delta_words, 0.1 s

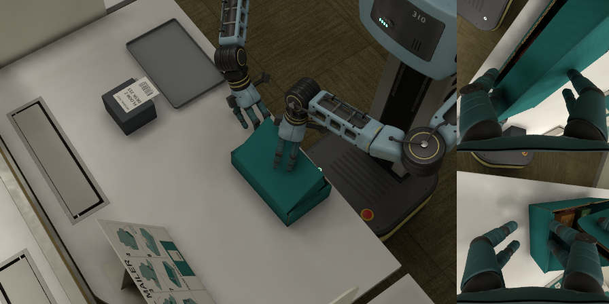R 54 1501 924, 32 85 -41, 52 -52 -68, 46, tips 18 -31 131, 19 31 131, -19 31 131, -19 -31 131. L 130 1436 813, -12 99 -8, -19 -10 -98, 105, tips 18 61 131, 19 -60 131, -19 -61 131, -19 60 131. Base. Camera 2316, -1 87 49, 100 2 0

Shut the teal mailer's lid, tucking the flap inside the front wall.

R down 9 tipaway 1 tipleft 1 close 15t500500500i500493500m500492499r500499500 L right 2 down 11 away 1 tipnear 3 ccw 1 tipleft 4 close 1t500499500i500500500m500508502r500500500 B500500500
